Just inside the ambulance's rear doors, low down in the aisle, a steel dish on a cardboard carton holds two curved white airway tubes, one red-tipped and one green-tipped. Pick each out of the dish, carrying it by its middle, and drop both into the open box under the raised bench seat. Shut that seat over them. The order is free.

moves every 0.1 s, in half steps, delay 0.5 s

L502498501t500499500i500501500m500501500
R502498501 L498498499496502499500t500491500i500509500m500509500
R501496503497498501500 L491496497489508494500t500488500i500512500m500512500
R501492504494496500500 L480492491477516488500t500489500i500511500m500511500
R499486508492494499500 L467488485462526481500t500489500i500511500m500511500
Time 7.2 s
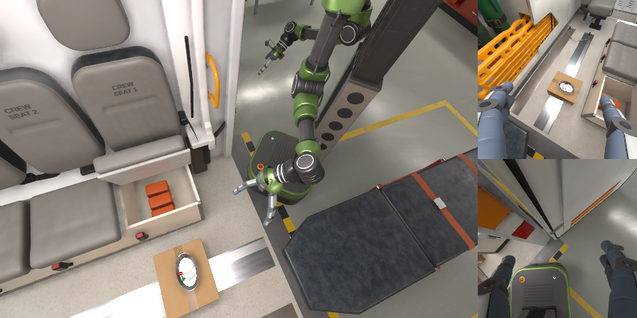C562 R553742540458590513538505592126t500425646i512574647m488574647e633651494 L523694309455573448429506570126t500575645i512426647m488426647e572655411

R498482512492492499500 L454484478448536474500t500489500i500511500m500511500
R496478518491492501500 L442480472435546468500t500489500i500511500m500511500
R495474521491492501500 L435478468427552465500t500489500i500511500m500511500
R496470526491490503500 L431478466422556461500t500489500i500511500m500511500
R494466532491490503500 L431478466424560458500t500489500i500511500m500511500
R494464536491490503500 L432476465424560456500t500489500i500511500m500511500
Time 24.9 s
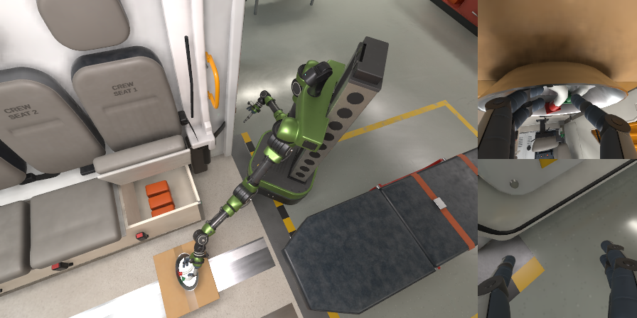C562 R543905577448585506524508597126t500425646i512574647m488574647e615848514 L452885271453578460547483413039t500529646i512470647m488475647e529825369

hold
L500488500
L500476500
L500454500t500491498i500507499m500507498
L499434504t500493499i500506499m500506499
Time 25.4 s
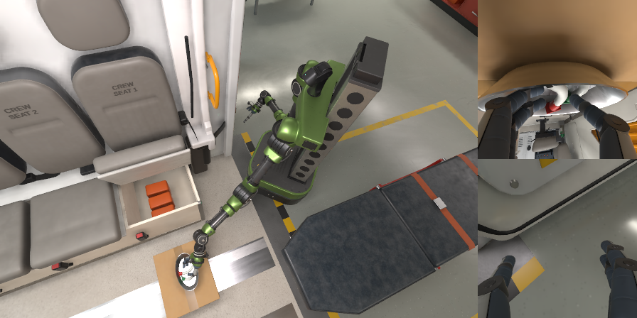C562 R543905577448585506524508597126t500425646i512574647m488574647e615848514 L452885271453578460547483413036t500527645i512472646m488476646e529825369

L496412511500502500500
L490396524501504503500
L482384542503508503500t500493498
L474380559503512505500
L465384579504516508500
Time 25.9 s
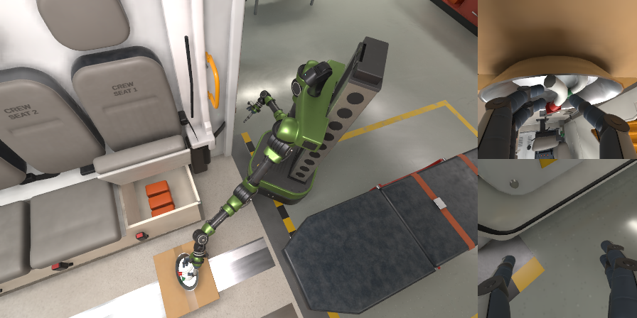C562 R543905577448585506524508597126t500425646i512574647m488574647e615848514 L452879271453578460547484413036t500527645i512472646m488476646e530826370

L458388595503520509500t500491498i500507499m500507498
L454394607505522510500t500490497i500508498m500508497
L452396613505522510500i500509498
L449398614505522510500m500508498
L445402614505522510500
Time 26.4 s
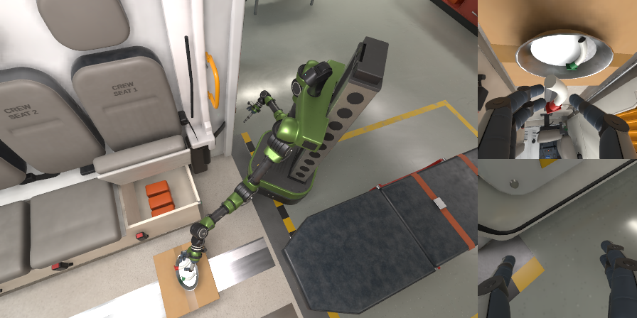C562 R543905577448585506524508597126t500425646i512574647m488574647e615848514 L448857279449578463542486411036t500527645i512472647m488476647e531830374

L437414614505524510500
L427426611505522510500
L416444607505520510500t500493499i500506499m500506499
L403460602505520510500
L389476598506518508500
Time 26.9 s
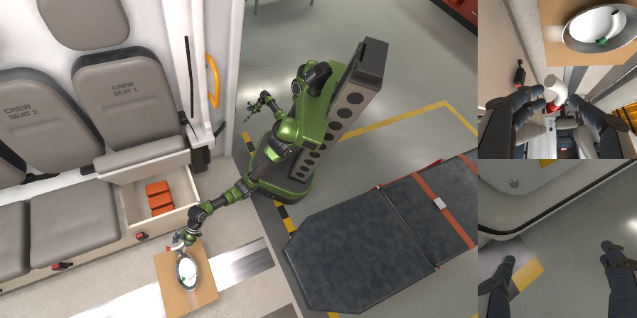C562 R543905577448585506524508597126t500425646i512574647m488574647e615848514 L437837302439575474529491405035t500526645i512472646m488476646e529832380

L380490595504518508500t500493498
L373498595504516508500
L372504594503516509500
L375510591504516508500t500492498i500507499m500507498
L382518583504514508500t500491498m500508498
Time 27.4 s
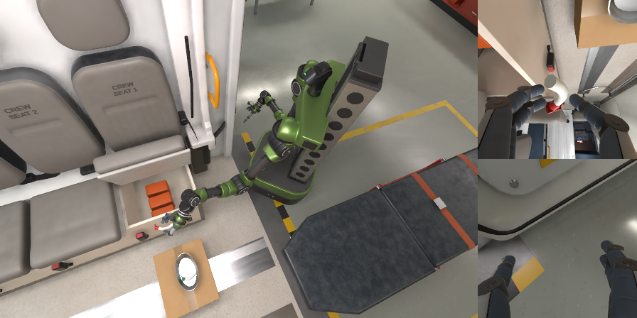C562 R543905577448585506524508597126t500425646i512574647m488574647e615848514 L419826323431571486516496401036t500527645i512472647m488476647e521828385

L394532572502512507500t500490497i500509498
L406548561503510505500
L421570547
L436586533501504503500
L450598523
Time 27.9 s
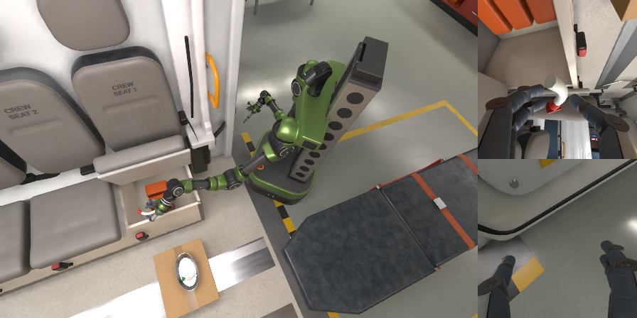C562 R543905577448585506524508597126t500425646i512574647m488574647e615848514 L394827342427568495505499400036t500527645i512472647m488476647e509820390

L461602515
L472594509t500492498i500507498m500507498
L476578509t500495499i500505499m500505499
L485556506t500502503i500501502m500501502
L492530504t500502503
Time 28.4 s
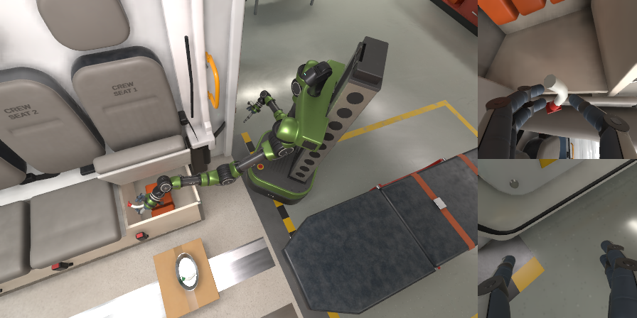C562 R543905577448585506524508597126t500425646i512574647m488574647e615848514 L377842351425566500500500400027t500522644i512476646m488480646e501813393

L497512501t500501503i500501502m500501502
Lt500498501i500504501m500504501
Lt500496500i500505500m500505500
Lt500495500i500505500m500505500
Lt500495500i500506500m500506500
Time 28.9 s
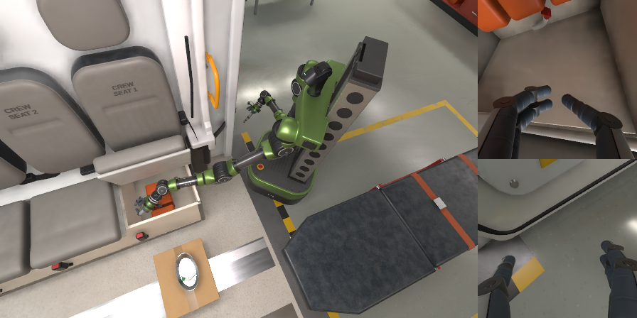C562 R543905577448585506524508597126t500425646i512574647m488574647e615848514 L372857353425566500500500400017t500517644i512481646m488485646e496807393

Lt500496500i500505500m500505500
Lt500495500i500506500m500505500
L502496501t500502500i500499500m500495500
L504488499t500512500i500489500m500486500
L509476499t500521500i500480500m500478500
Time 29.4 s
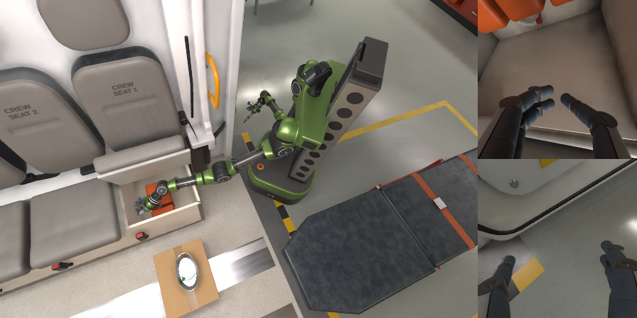C562 R543905577448585506524508597126t500425646i512574647m488574647e615848514 L372858353425566500500500400006t500512645i512487647m488491647e496806393

L516452497t500521500i500479500m500478500
L525428494
L535402489
L547386484
L563384475501498498500
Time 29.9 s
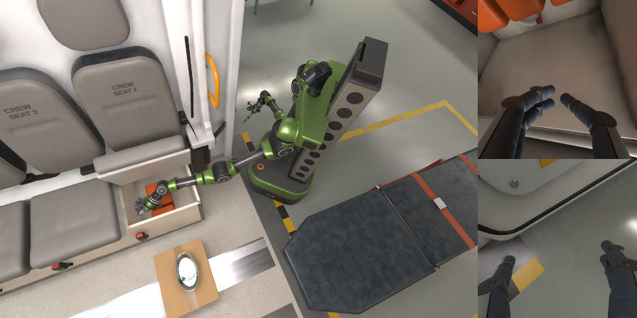C562 R543905577448585506524508597126t500425646i512574647m488574647e615848514 L372856353425566500500500400021t500520646i512482647m488482647e497807393

L578392463
L596414446502496494500
L609438433503494492500
L622460420503492492500
L631476411503490491500
